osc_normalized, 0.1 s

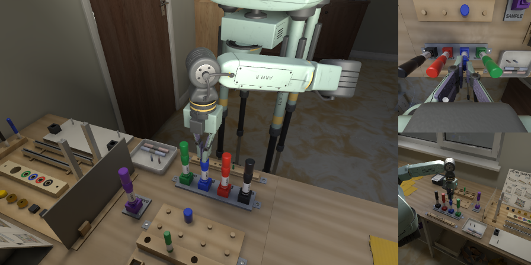R 623 87 906, 0 0 -100, 21 -98 0, 5. Base. Camera 1020 357 1355, -64 -46 -62, -57 82 -2

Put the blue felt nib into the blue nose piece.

[0.000, 0.000, 0.000, 0.000, 0.000, 0.000, 0.71, 0.000, 0.000, 0.000]
